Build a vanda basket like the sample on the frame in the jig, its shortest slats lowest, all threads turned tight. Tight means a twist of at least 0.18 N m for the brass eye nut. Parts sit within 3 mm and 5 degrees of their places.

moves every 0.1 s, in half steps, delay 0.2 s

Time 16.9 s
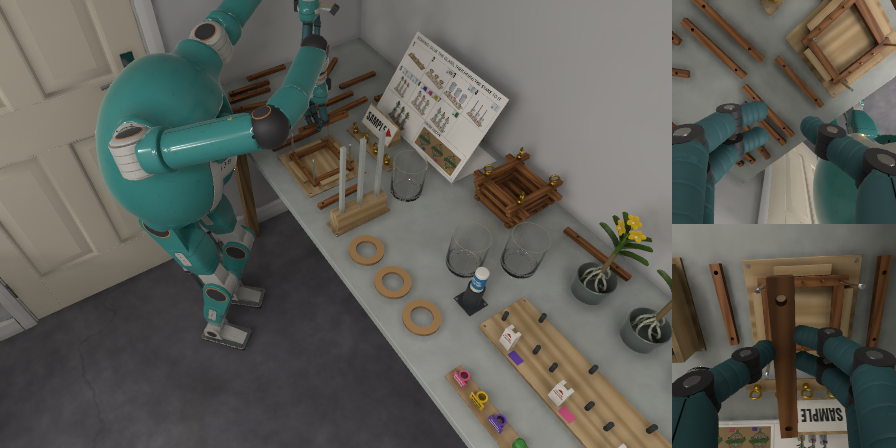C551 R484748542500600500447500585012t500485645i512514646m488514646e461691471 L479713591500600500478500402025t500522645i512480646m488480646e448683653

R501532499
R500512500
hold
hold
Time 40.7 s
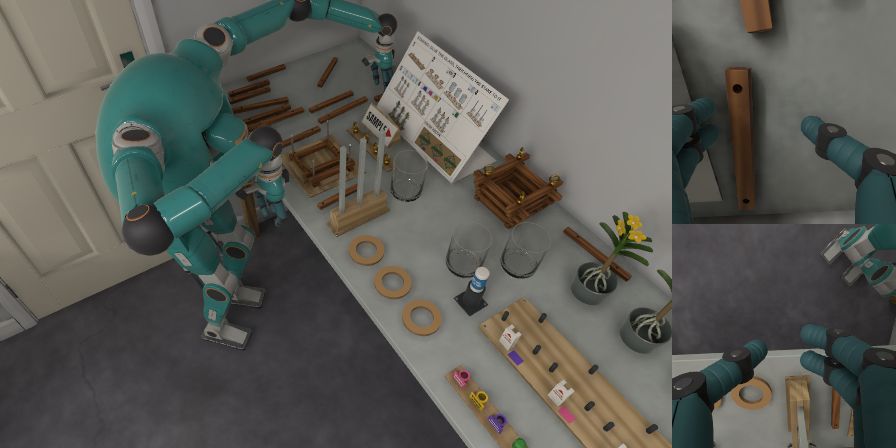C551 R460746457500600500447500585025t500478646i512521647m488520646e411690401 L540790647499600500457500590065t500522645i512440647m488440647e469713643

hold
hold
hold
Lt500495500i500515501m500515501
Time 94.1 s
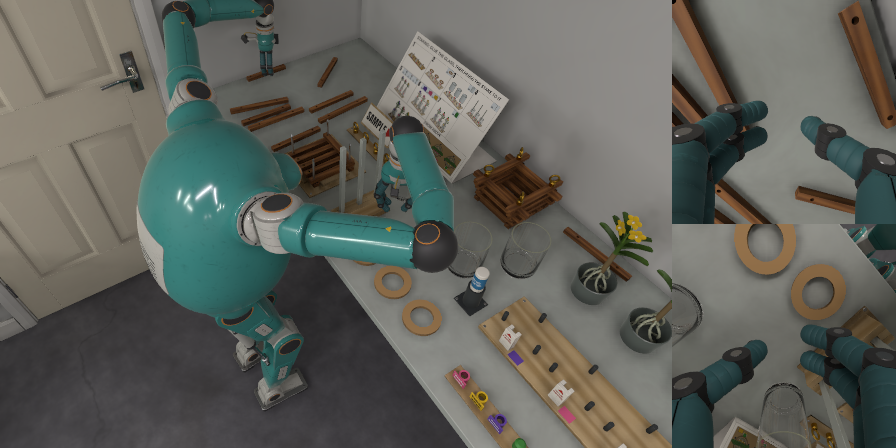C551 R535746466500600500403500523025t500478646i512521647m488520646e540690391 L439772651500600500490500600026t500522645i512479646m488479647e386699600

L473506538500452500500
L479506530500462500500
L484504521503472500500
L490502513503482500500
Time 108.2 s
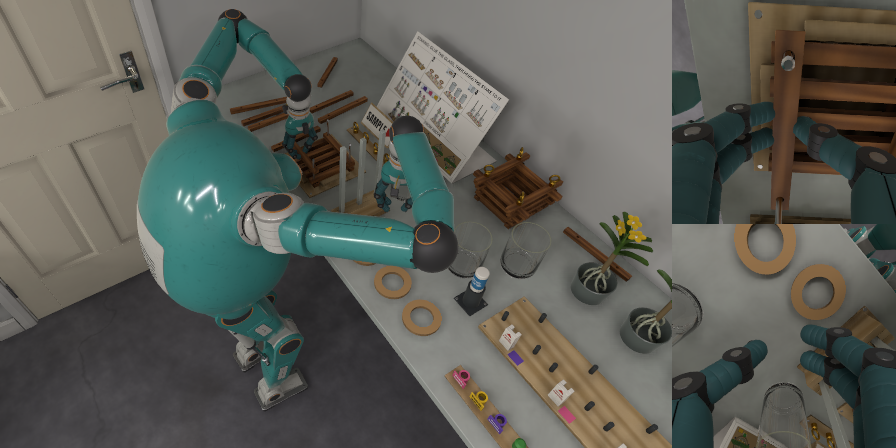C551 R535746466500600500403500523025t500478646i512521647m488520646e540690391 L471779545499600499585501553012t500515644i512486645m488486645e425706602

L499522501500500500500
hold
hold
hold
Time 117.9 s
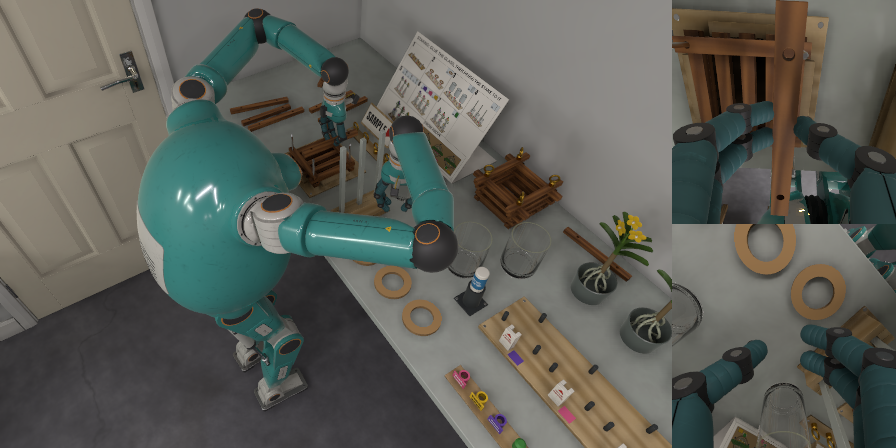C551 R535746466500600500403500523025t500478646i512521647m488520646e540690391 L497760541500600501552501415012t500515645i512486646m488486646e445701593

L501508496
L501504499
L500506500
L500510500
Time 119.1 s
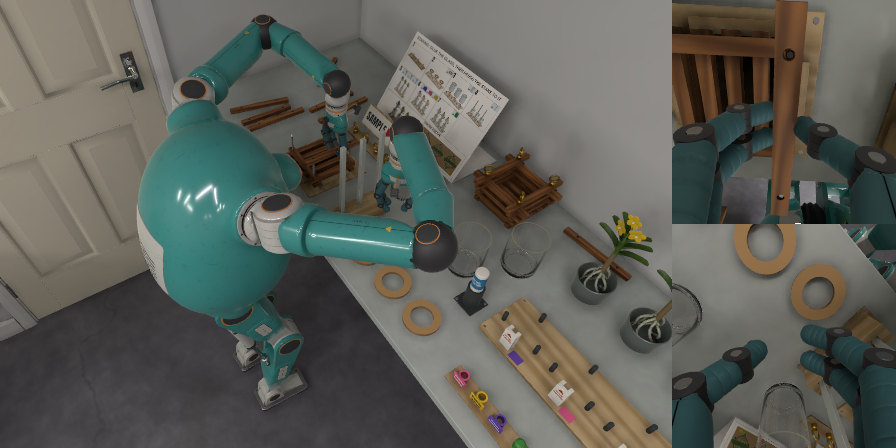C551 R535746466500600500403500523025t500478646i512521647m488520646e540690391 L498767539499600502552502415012t500515645i512486646m488486646e447704592

L500520500
L500536500
L500546500
L500544500
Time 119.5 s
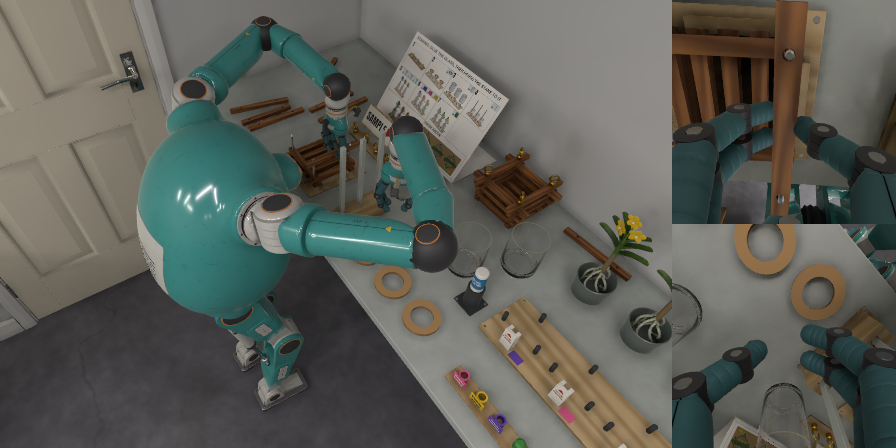C551 R535746466500600500403500523025t500478646i512521647m488520646e540690391 L498771539499600502552502415012t500515645i512486646m488486646e448706592

L500536500
L500526500
L500518500
hold
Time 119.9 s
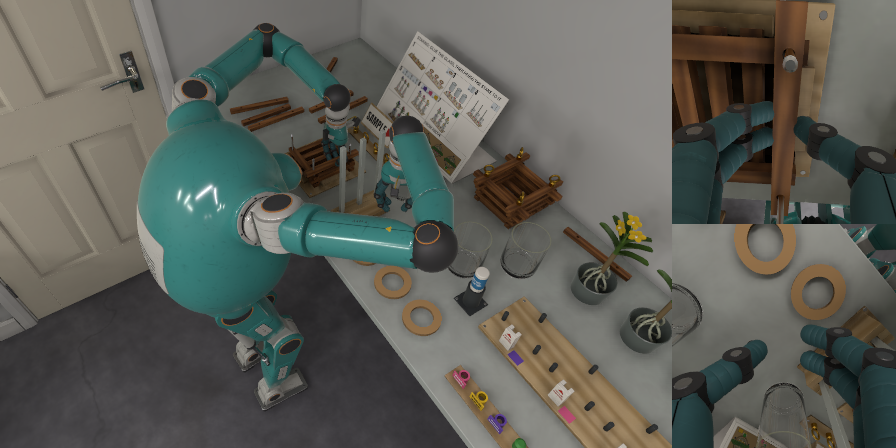C551 R535746466500600500403500523025t500478646i512521647m488520646e540690391 L498779539499600502552502415012t500515645i512486646m488486646e448711592

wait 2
Lt500487495i500511496m500511496
Lt500501500i500501500m500501500
Lt500501500i500499500m500499500
Lt500502500i500497500m500497500
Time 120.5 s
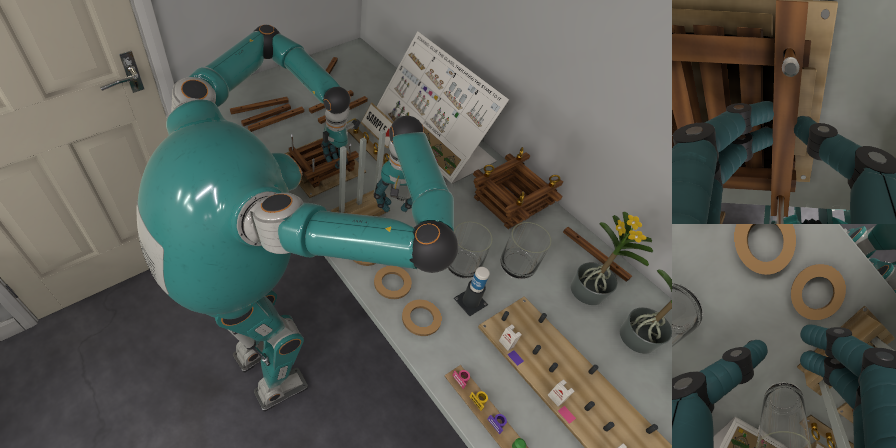C551 R535746466500600500403500523025t500478646i512521647m488520646e540690391 L498780539499600502552502415015t500517645i512485647m488485647e448712592

Lt500503500i500496500m500496500
Lt500503500
Li500497500m500497500
Li500497500m500497500
Lt500501500
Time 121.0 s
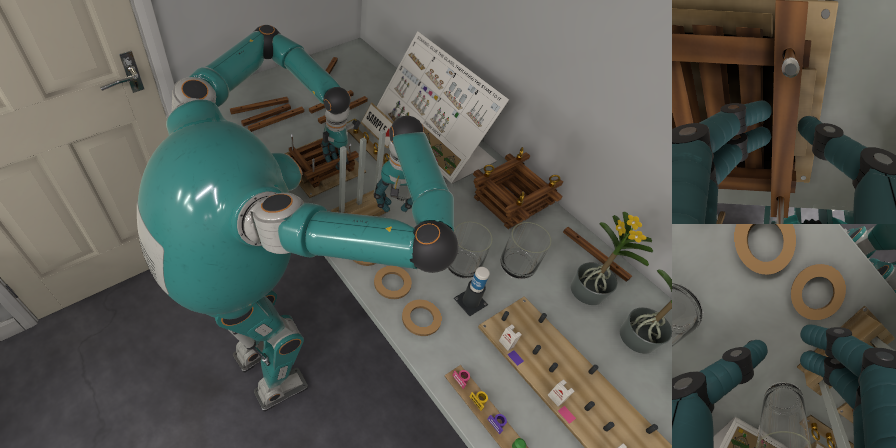C551 R535746466500600500403500523025t500478646i512521647m488520646e540690391 L498780539499600502552502415023t500521645i512481647m488481647e448712592

Lt500501500
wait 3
Lt500501500
L500492500
L500480500499500499500
L500458500497500497500e491470506
L499432501
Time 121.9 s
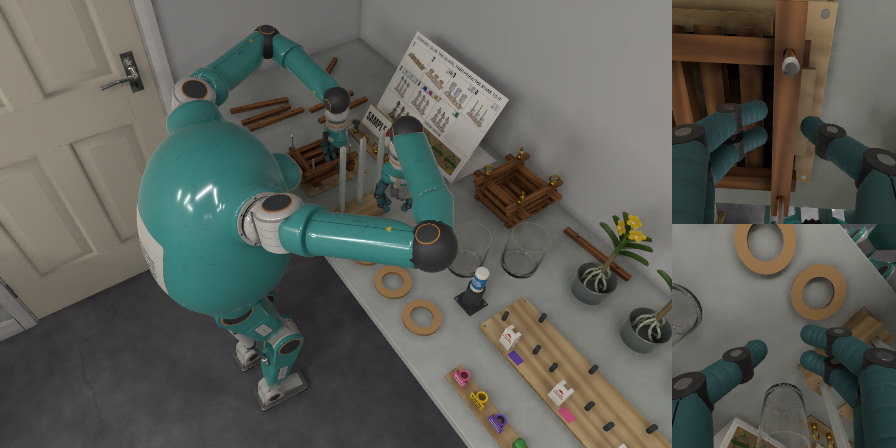C551 R535746466500600500403500523025t500478646i512521647m488520646e540690391 L498779539499600502552502415026t500522645i512479647m488479647e448711592

L494418508497500500500
L484420521
L467440546
L447462575
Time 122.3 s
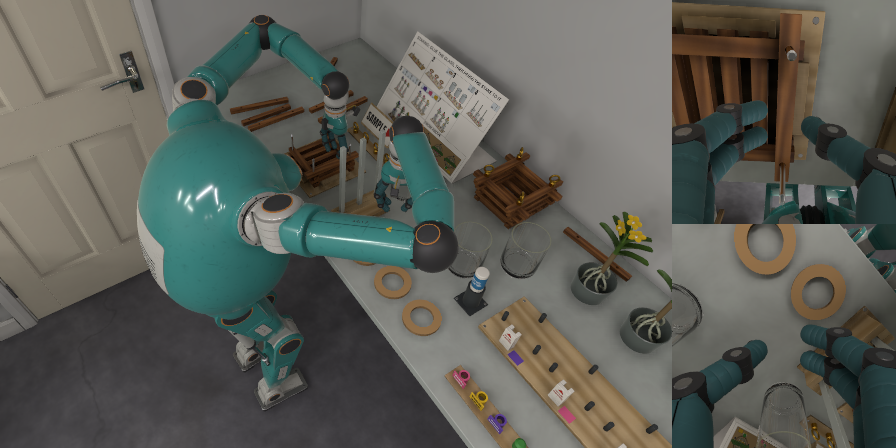C551 R535746466500600500403500523025t500478646i512521647m488520646e540690391 L497764540501600500552500415026t500522645i512479647m488479647e443701594

L434482593
L431496598
L430504600501502501500e382488518
L430508600e384486508
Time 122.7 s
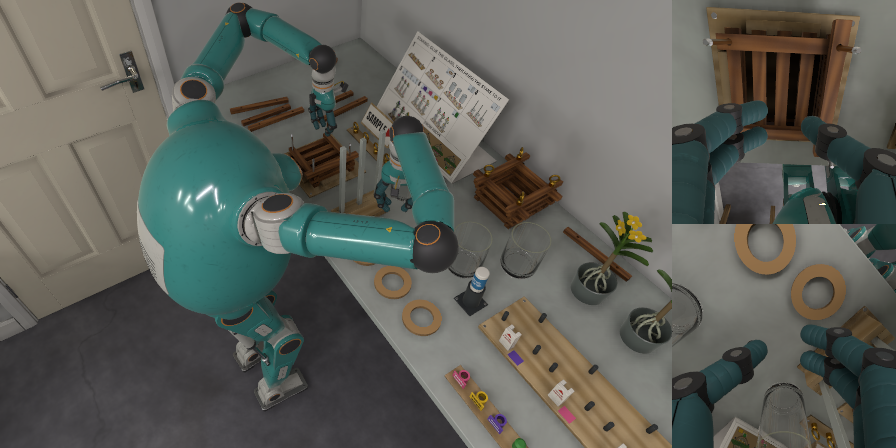C551 R535746466500600500403500523025t500478646i512521647m488520646e540690391 L485757557501600500552499415026t500522645i512479647m488479647e421698601

L430506600e388486498
L429508598
L430506600
L429508598
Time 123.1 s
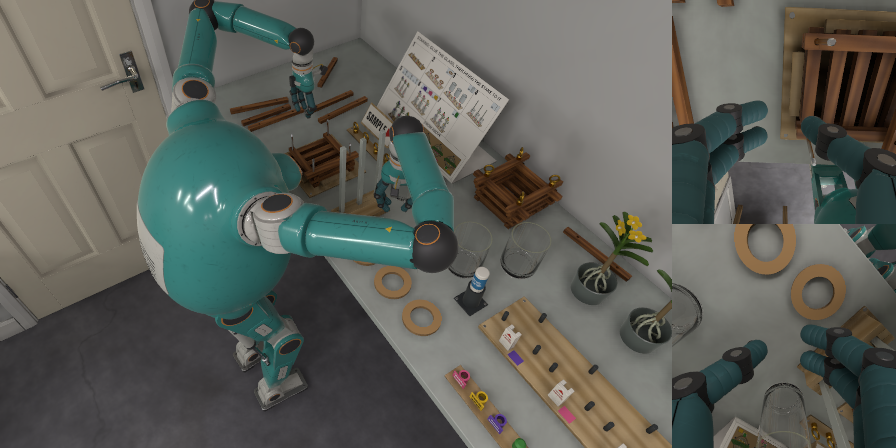C551 R535746466500600500403500523025t500478646i512521647m488520646e540689391 L470758579500600500552500414026t500522645i512479647m488479647e397695601

L430510597
L431516596
L437536590
L444560580501502501500
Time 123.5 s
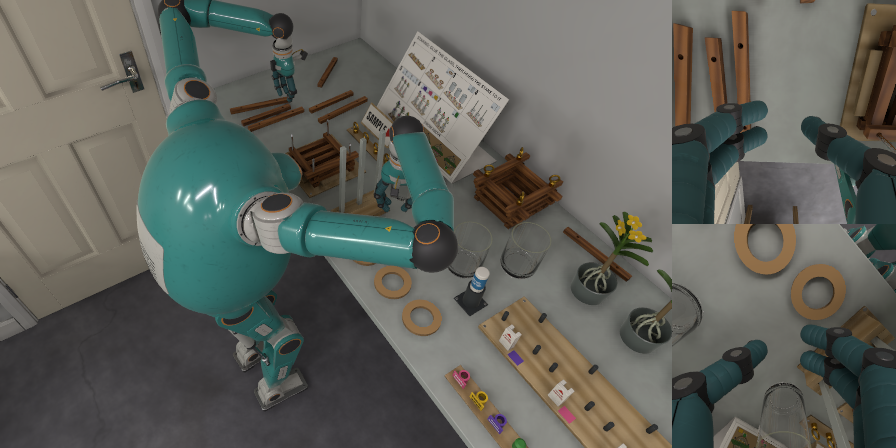C551 R535746466500600500403500523025t500478646i512521647m488520646e540690391 L455760600500600500552500414026t500522645i512479647m488479647e380692597

L457580559
L474586534
L489576514
L497552506
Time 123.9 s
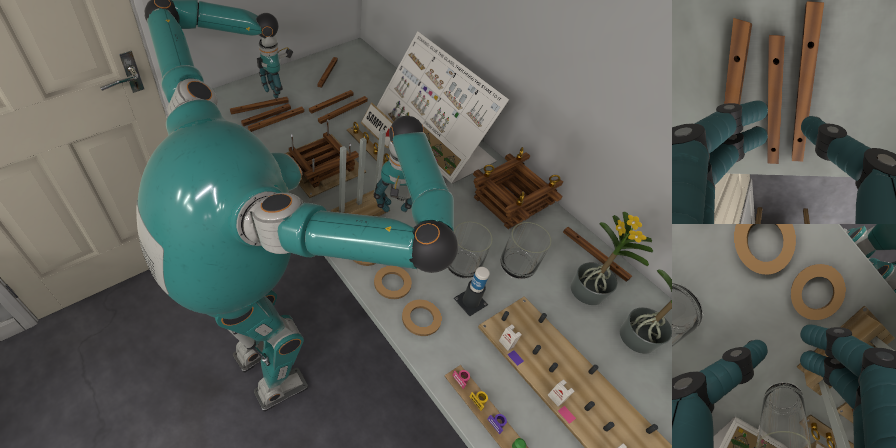C551 R535746466500600500403500523025t500478646i512521647m488520646e540690391 L445774615500600500551500414026t500522645i512479647m488479647e377695596

L499528501
hold
hold
L501500499
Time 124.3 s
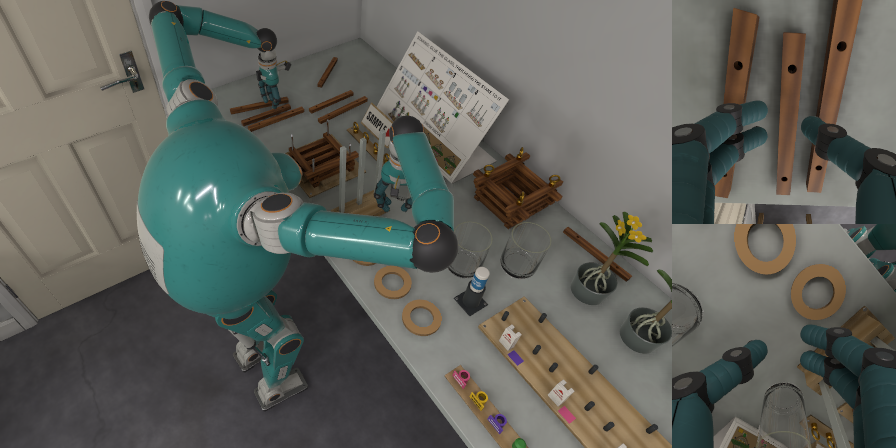C551 R535746466500600500403500523025t500478646i512521647m488520646e540690391 L444784617500600500551500414026t500522645i512479647m488479647e378697597

hold
L499504496
L490512490
L486524489
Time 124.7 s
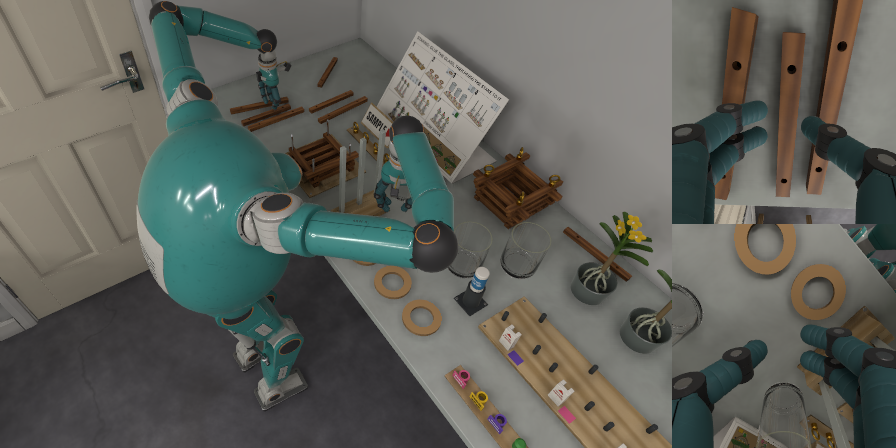C551 R535746466500600500403500523025t500478646i512521647m488520646e540690391 L444784616500600500551500414026t500522645i512479647m488479647e378697597

L487534490
L493534493
L497526497
L500514500
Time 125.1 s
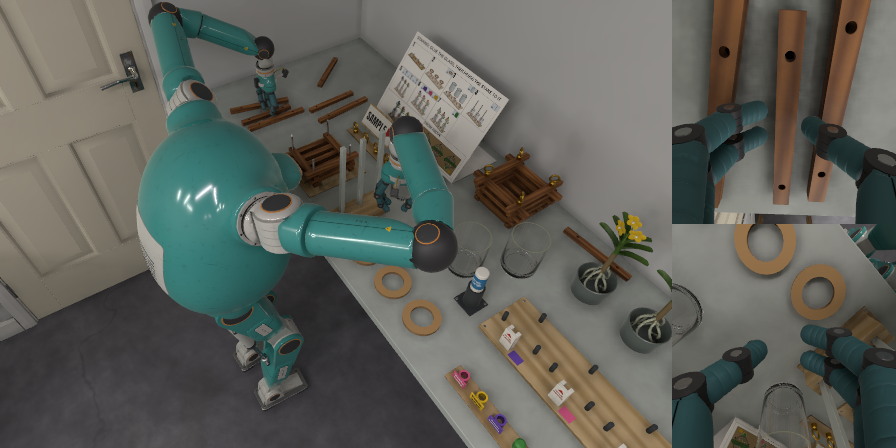C551 R535746466500600500403500523025t500478646i512521647m488520646e540690391 L442791614500600500551500414026t500522645i512479647m488479647e378698597

L500506500
hold
Lt500500501
hold
Lt500496500i500505500m500505500
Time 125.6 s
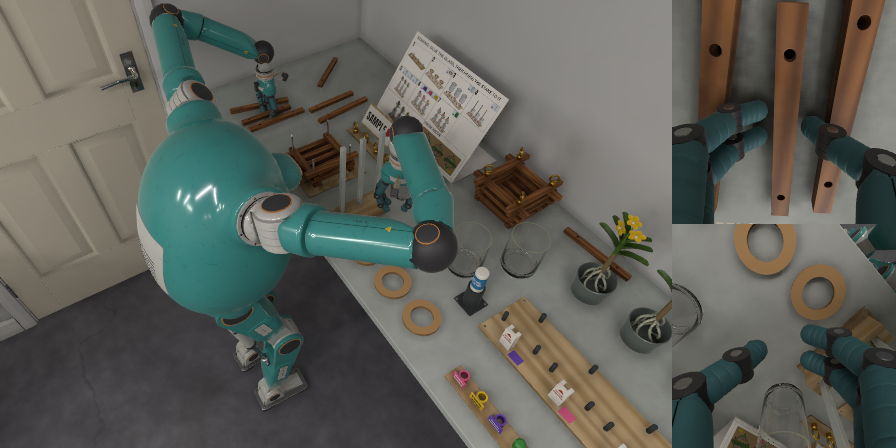C551 R535746466500600500403500523025t500478646i512521647m488520646e540690391 L442792614500600500551500414026t500522645i512479647m488479646e378699598

L500502500t500496500
Lt500495500i500505500m500505500
Lt500496500i500505500m500505500
Lt500496500i500505500m500505500
Lt500501500i500505500m500502500
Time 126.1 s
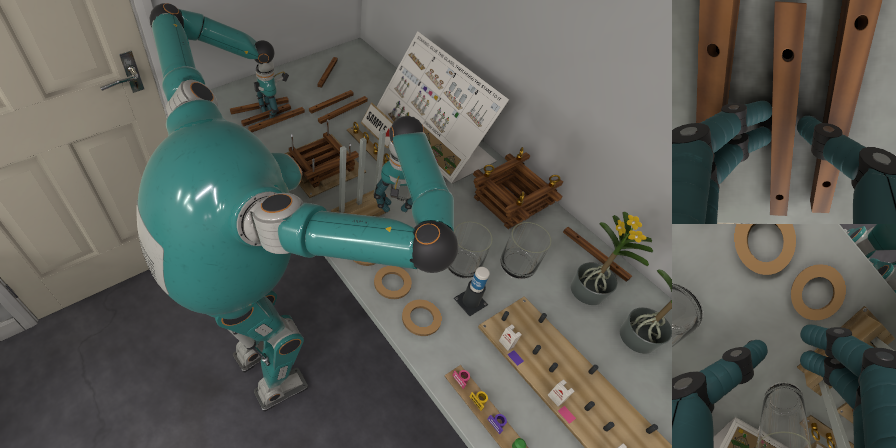C551 R535746466500600500403500523025t500478646i512521647m488520646e540690391 L442792614500600500551500414017t500518645i512484647m488484647e378699598

Lt500494498i500504498m500504498
Lt500484493i500511495m500511495
Lt500474487i500517492m500518492
Lt500473486i500519491m500519491
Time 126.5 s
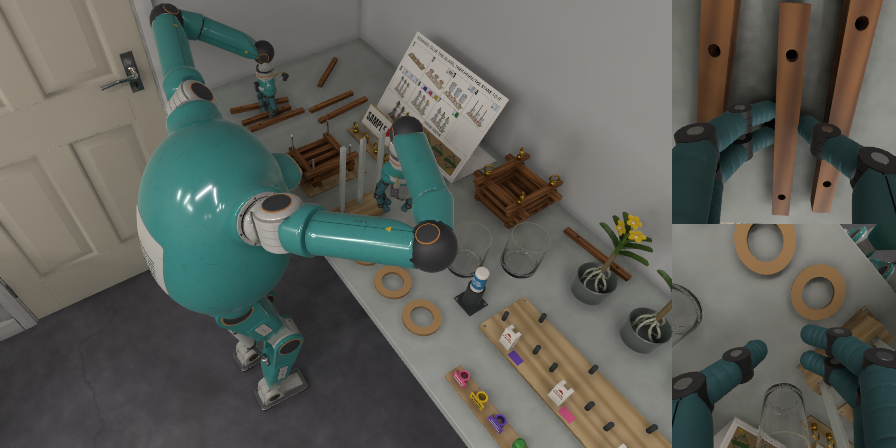C551 R535746466500600500403500523025t500478646i512521647m488520646e540690391 L442792614500600500551500414014t500517645i512487646m488487646e378699598

hold
Lt500475487m500520491
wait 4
L500494500
L500484500
